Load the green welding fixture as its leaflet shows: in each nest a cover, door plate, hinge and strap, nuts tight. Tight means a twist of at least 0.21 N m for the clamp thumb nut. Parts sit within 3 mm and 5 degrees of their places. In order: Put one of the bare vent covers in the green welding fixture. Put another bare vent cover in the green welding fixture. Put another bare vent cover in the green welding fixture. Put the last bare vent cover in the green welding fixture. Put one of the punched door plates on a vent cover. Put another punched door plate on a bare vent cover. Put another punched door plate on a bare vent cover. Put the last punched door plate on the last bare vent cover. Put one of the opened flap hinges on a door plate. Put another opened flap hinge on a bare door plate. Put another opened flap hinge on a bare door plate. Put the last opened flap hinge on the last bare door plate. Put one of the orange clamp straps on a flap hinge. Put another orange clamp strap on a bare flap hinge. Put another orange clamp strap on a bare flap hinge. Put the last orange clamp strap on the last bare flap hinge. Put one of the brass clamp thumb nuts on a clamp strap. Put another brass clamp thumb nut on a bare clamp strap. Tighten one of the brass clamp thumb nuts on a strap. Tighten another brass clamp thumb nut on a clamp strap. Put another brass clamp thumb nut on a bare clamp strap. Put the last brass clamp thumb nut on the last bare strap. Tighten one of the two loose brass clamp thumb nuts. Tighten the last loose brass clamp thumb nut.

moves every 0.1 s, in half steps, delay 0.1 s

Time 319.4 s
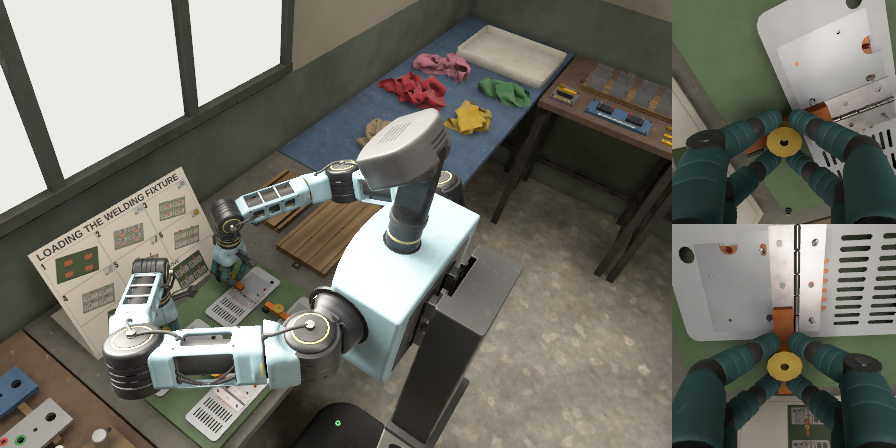C544 R456776473500600500445500417008t519488631i519512631m481511630r481489631e527710501 L424776426500600500557500418007t519512631i519489631m481489631r481511630e441691357

R502494500500346500500i500501500m500502500r500499500 L502496500500348500500t500501500i500498500m500499500r500501500e501504504
R502496502500342500500t500501500 L502496500500342500500t500499500i500501500
R502496502500340500500i500499500m500499500 L502496500500338500500
R502498500500338500500m500499500 L504498501500338500500
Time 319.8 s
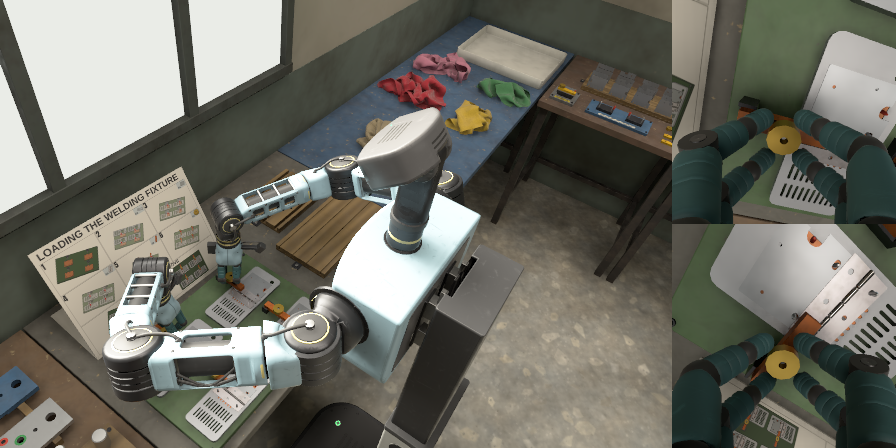C544 R456776473500600500517500402014t519485631i519515631m481515631r481485631e526706501 L424776426500600500598500478014t518515631i519484631m481485631r481515631e441691357

R504498501500338500500 L502498500500338500500e499502504
R504498501500338502500 L502498500500338500500
R504498501498338500500 L502498500500338500500
R502498500498336500500 L504498501500336500500
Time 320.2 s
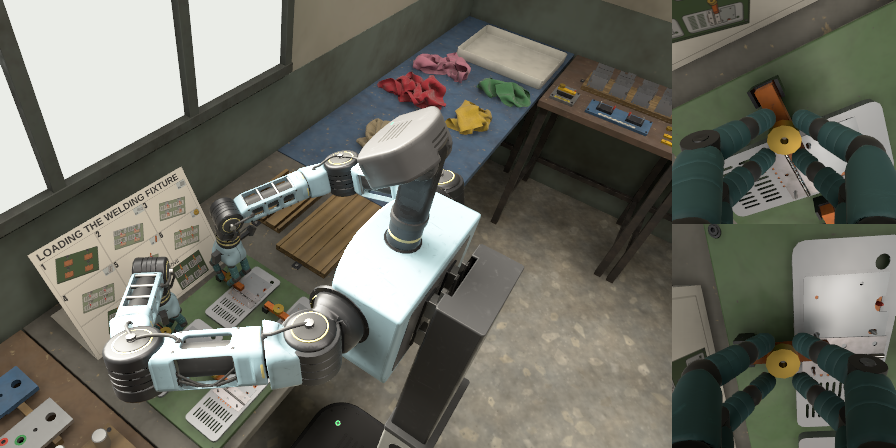C544 R456776473500600500585500448013t519485631i519514631m481515631r481485631e525704501 L424776426500600500581500559012t518514631i519486631m481485631r481515631e441692357

R502498500500336500500 L504498501500336500500
R502498500500336502500 L504498499498336500500
R504498501500338502500 L502498500498338500500
R502498500500338502500 L502498500498338502500e499500506
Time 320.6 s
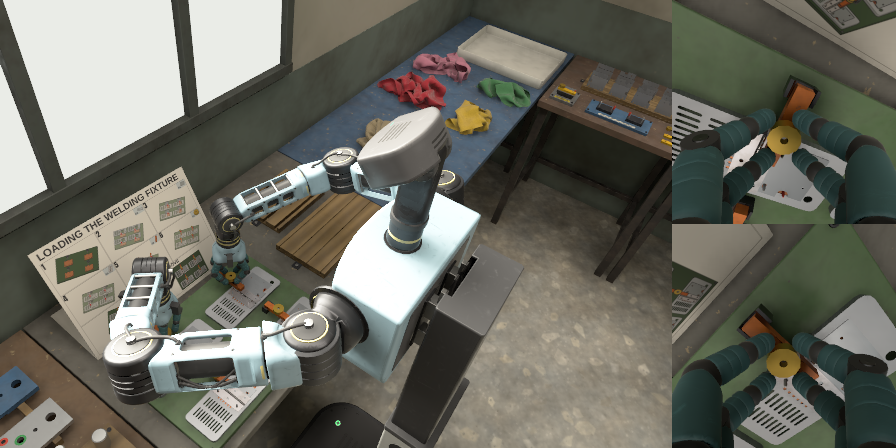C544 R456776473501600500595499531013t519485631i519514631m481515631r481485631e525702502 L424776426501600500507500600012t518514631i519486631m481485631r481515631e441693356

R504498501500338500500 L502498500498338502500
R504500499500338500500 L502498500500338502500
R502498500500338500500 L504498501500338500500
R502498500500338500500 L504498499500338500500
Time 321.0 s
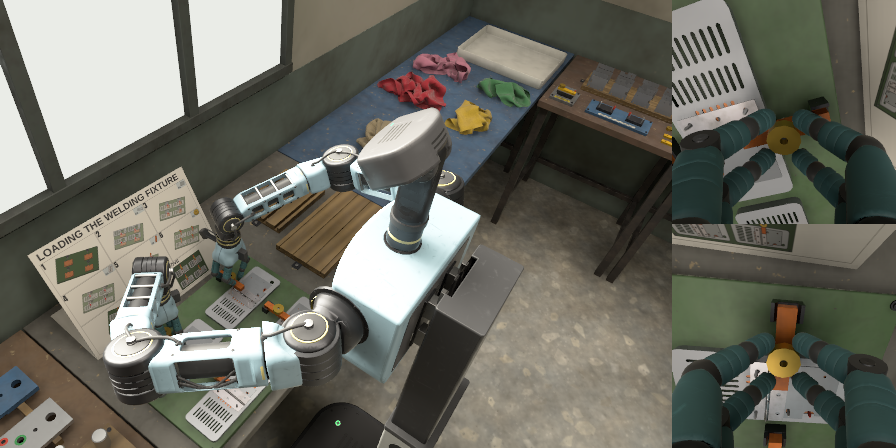C544 R456776473500600500539500592013t519485631i519514631m481515631r481485631e524701502 L424776426500600500430500571012t518514631i519486631m481485631r481515631e441693357

R502498500500336500500 L504500499500336500500
R504500501498336500500 L502500500500336500500
R504500501498336500500 L502500500500336500500
R504502501500338500500 L502500500500338500500e501506504
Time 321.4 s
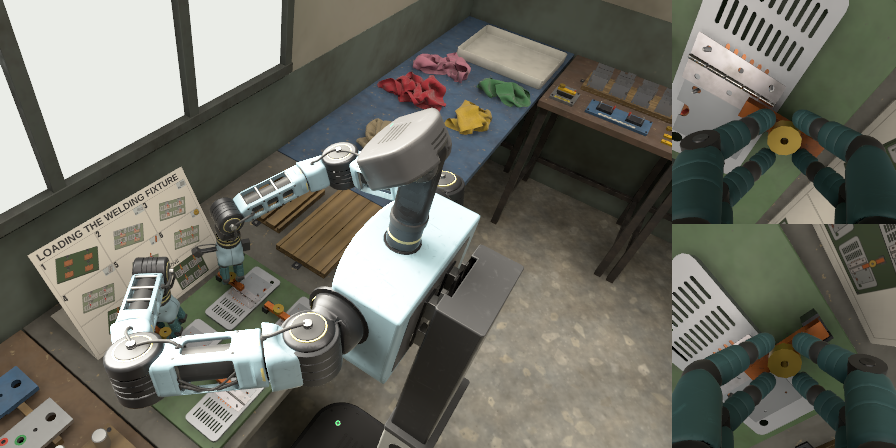C544 R456775472500600500456500590013t519486631i519514631m481515631r481485631e524699502 L424776426500600500400500493012t518514631i519486631m481485631r481515631e441695356

R502502500500338500500 L502500500500338500500
R502502498500338500500 L502502500500338500500
R502502500500346500500 L504502501500346500500
R502502500500384500500 L504502501500384500500
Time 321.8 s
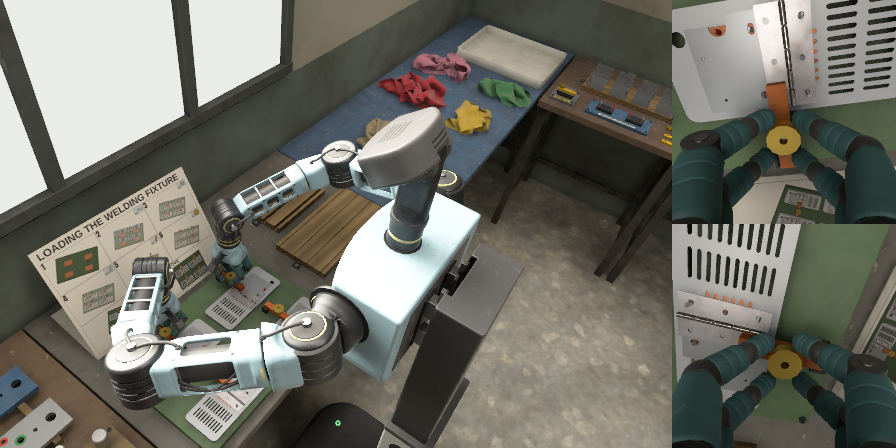C544 R456776472500600500403500526013t519486631i519514631m481515631r481485631e523698502 L424776426500600500440500420012t518514631i519486631m481485631r481515631e442696356

hold
hold
R504498501
L502498498500496500500
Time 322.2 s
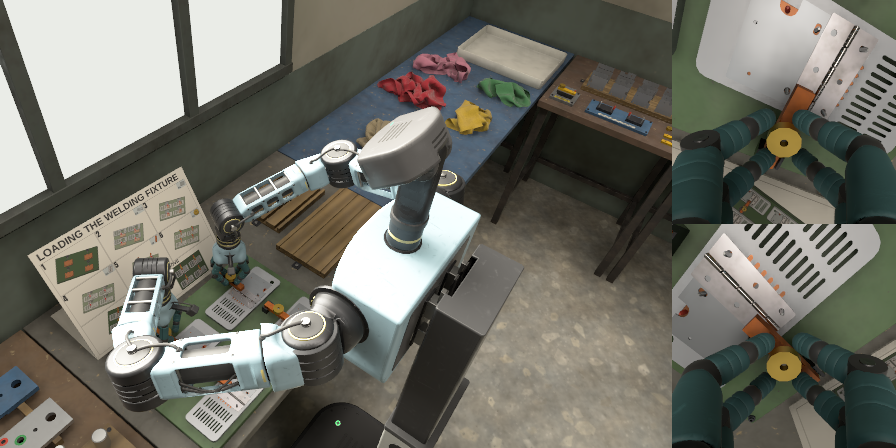C544 R456776473500600500403500477013t519486631i519514631m481515631r481485631e523698502 L424776426500600500485500401012t518514631i519486631m481485631r481515631e442697356

hold
hold
Rt500505500i500495500m500495500r500506500 Lt500495500i500505500m500505500r500495500
hold
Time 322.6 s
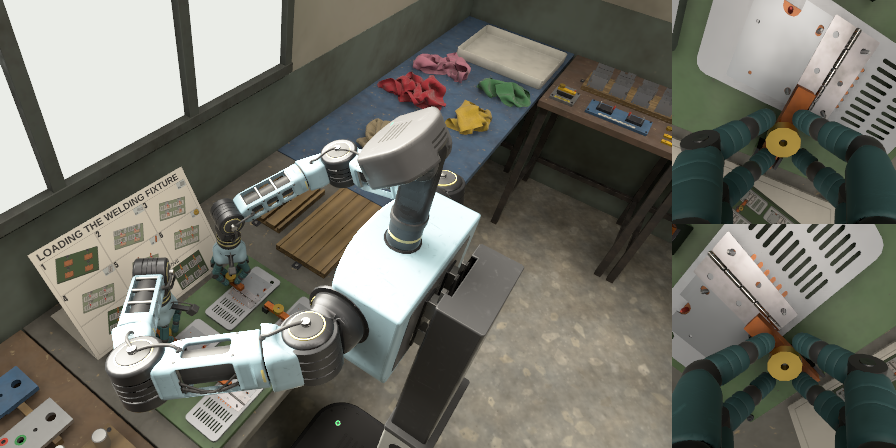C544 R456776473500600500403500475013t519486631i519514631m481515631r481485631e523697502 L424776426500600500487500401012t518514631i519486631m481485631r481515631e442697356

Rt500505500i500494500m500495500r500506500 Lt500495500i500505500m500505500
Rt500505500i500494500m500495500r500506500 Lt500495500i500505500m500505500r500495500
Rt500505500i500494500m500494500r500506500 Lt500497500i500506500m500503500r500495500
Rt500503500i500498499m500496499r500502499 Lt500501500m500500499r500495500
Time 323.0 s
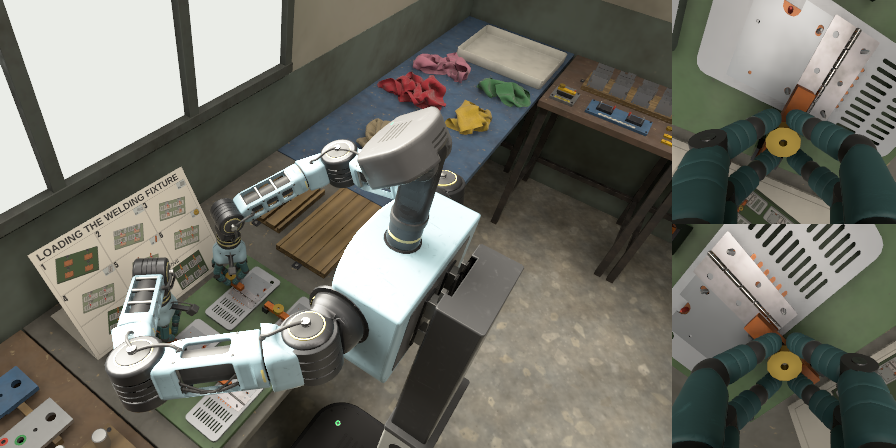C544 R456776473500600500403500475002t519491631i519509632m481510632r481491632e523697502 L424776426500600500486500401002t518509631i519491632m481490632r481510631e442697356

Rt500503498i500494497m500494497r500506497 Lt500497499i500504498m500505498r500497499
Rt500505496i500489494m500489494r500511494 Lt500493497i500508496m500510496r500493496
Rt500507496i500486493m500487493r500514493 Lt500490496i500512493m500515494r500488494
Lt500491496i500513493r500488494
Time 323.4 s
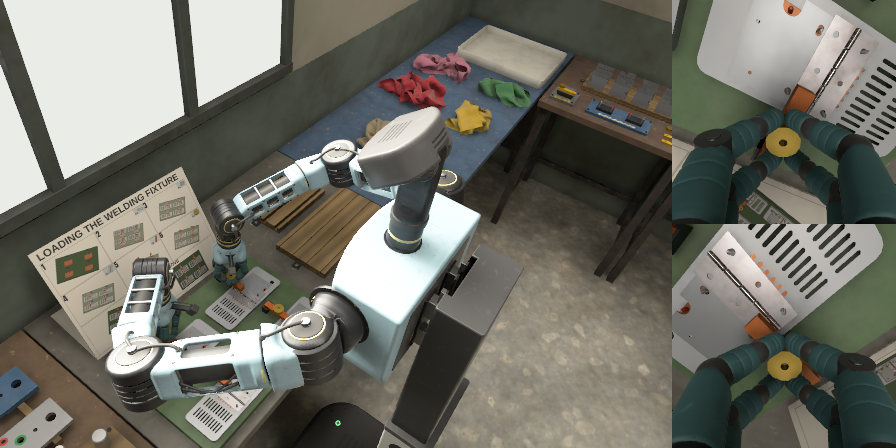C544 R456776473500600500403500475000t519494630i519508631m481508631r481493631e523697502 L424776426500600500486500401000t518507631i519492632m481491631r481508631e442697356

R502498500500508500500i500487494m500488494r500513494 L502498500500508500500i500513493
R502498498500548500500 L502498500500550500500i500513494m500513494
R502498498500596500500 L502498500500596500500
R504498499500634500500 L502498500500636502500t500493497i500511495m500510495r500490495e497490508
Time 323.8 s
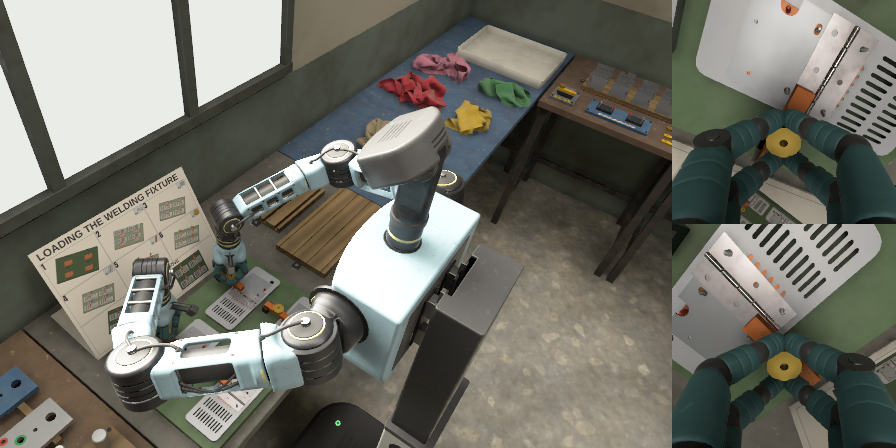C544 R456776473500600500401500486000t519494630i519506631m481507630r481494631e523698502 L424777426500600500475500403000t519506631i519493631m481494630r481506631e442697356

R504498499500654500500 L502498498500656502500t500493497i500513494m500511495r500489495
R504498501500662500500 L502498498500664500500t500492496r500488494
R504498501500666500500 L502498498500666500500
R502498500502668500500 L502498498500666500500m500511494
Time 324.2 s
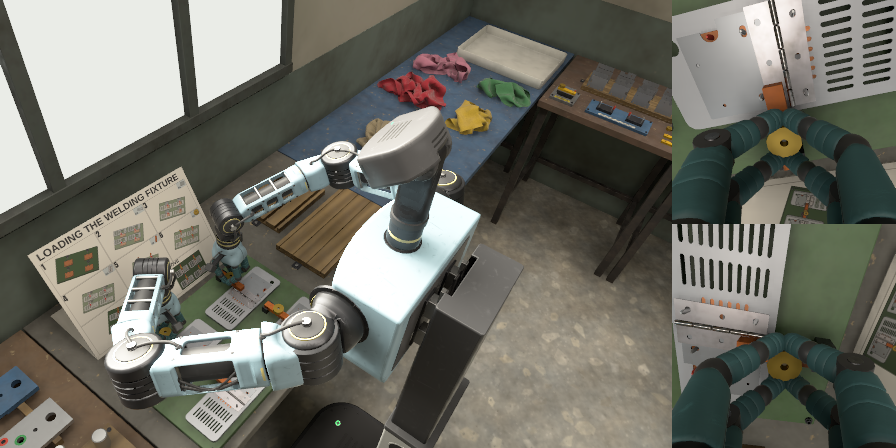C544 R456776473500600500414500552000t519494630i519506631m481507630r481495630e523699502 L424777426500600500419500441000t519505630i519493631m481495630r481507631e442695356

R502498500502668500500 L502498498500666500500t499493497
R504498501502668500500 L502498498500668500500e497490508
R504498499502668500500 L502498498500668500500
R504498499500668500500 L502498498500668500500
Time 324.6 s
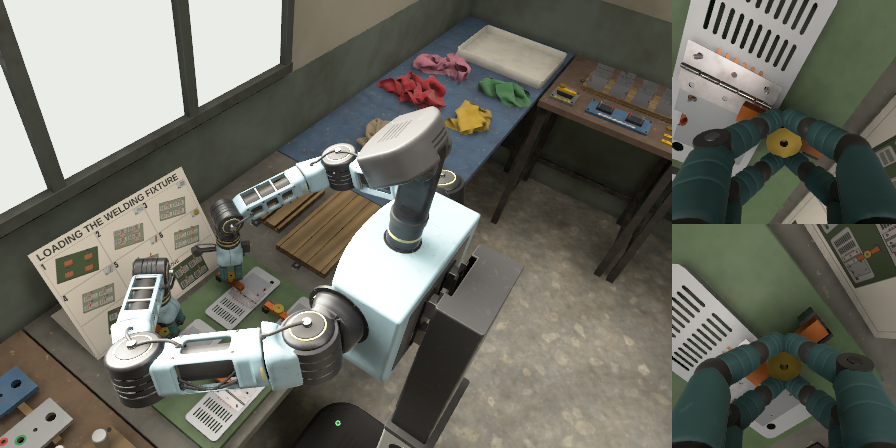C544 R456776473501600500485500599000t519494630i519506631m481507630r481495630e524700502 L424777426500600500403500524000t519505630i519493631m481495630r481507631e442695356

R504498499500668500500 L502498498500668500500
R504498501500668500500 L502498498500668500500
R504498499502666500500 L502498498500668500500
R502498498502666500500 L502498498502668500500
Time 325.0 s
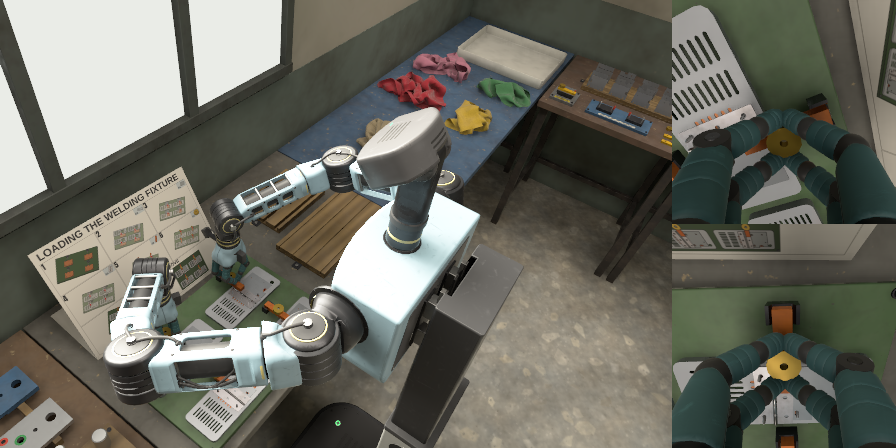C544 R456777473501600500567500574000t519494630i519506631m481507630r481495630e524702502 L424777426500600500457500590000t519505630i519493631m481495630r481507631e441694357

R502498498502668500500 L502498500502666500500e499494504
R502496498500668500500 L502498500502666500500
R504498499500668500500 L502498500500668500500
R504498501500668500500 L502498500500668500500
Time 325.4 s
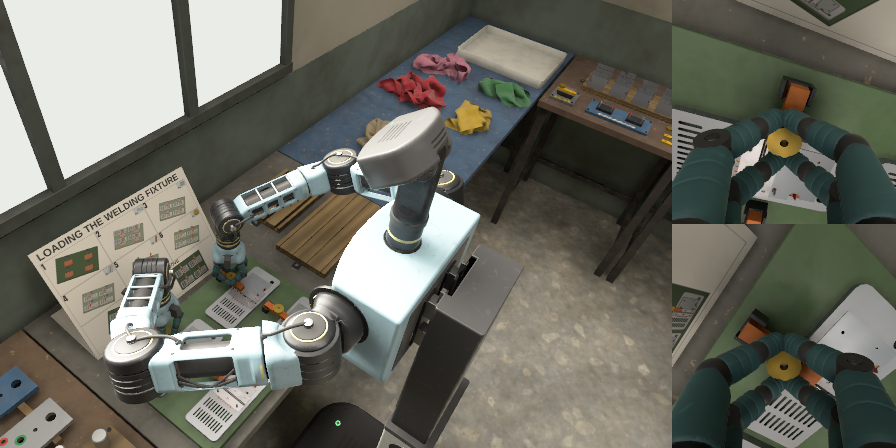C544 R456776473500600500600500495000t519494630i519506631m481507630r481495630e525703502 L424777426500600500542500591000t519505630i519493631m481495630r481507631e441693357

R504498501500668500500 L502498500500668500500i500514493m500511495
R504498501500668500500 L504498503500668500500e499494506
R502498498500666500500 L507498505500670498500i500521491
R502496498500666500500 L513500508500672498500
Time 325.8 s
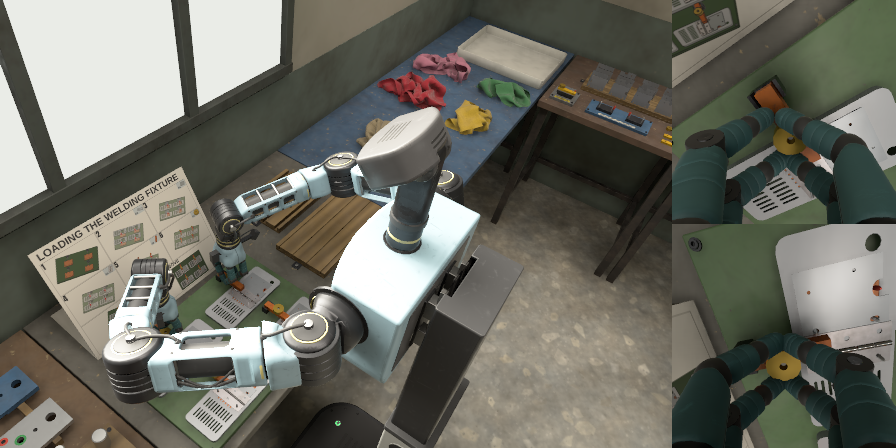C544 R456777473500600500560500420000t519494630i519506630m481507630r481495630e526705501 L422776425499600499596501527001t521500628i519483634m481497629r481506630e441692357

R502496498500666500500t499507497 L519500509501674496500i500529489
R502496498500668502500 L525500518501676494500i500531489m500510495r500487494
R502496502500660502500 L532502526501672494500e498498514
R509498508498484502500 L509496508500496502500e500502502 B500500500
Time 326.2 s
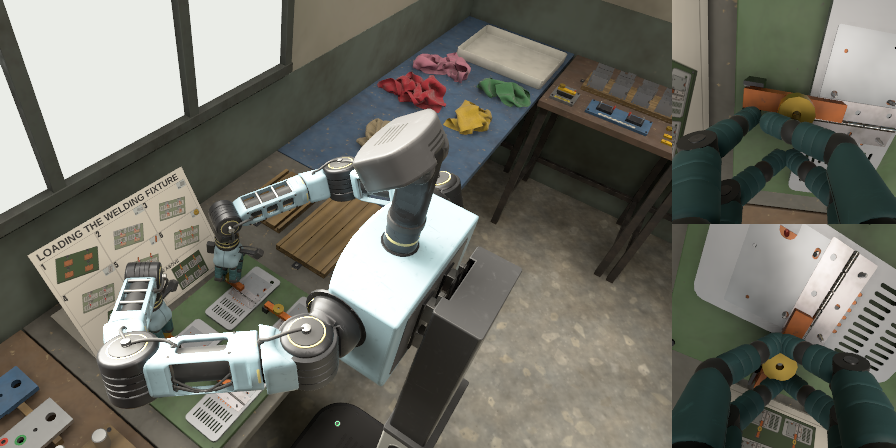C544 R455777472501600501466501406000t520494630i519501629m481505630r481493631e527709501 L418776421497600498579502439001t519491623i519474636m481496630r481507631e441690356

L518496511500460500500t500506504
Rm500491496
L515498507i500520491r500488494
R506500503500484498500r500513494 Lt502504502m500509495
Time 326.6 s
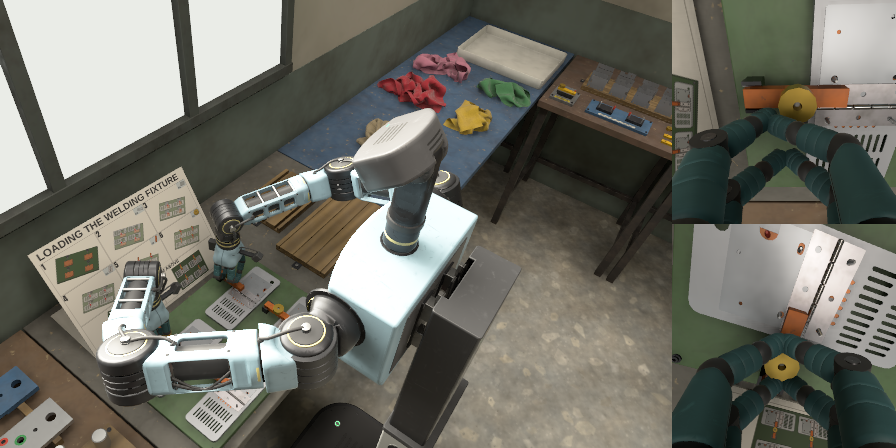C544 R456777472500600500476500403000t519497629i519504630m481506630r481494631e527708502 L418776422495600497582502443000t516494625i519487634m481496630r481507631e441690356

Li500520491
Ri500489495 Lt501505502
L512500498i500519491m500508495r500489494
Lt501506502
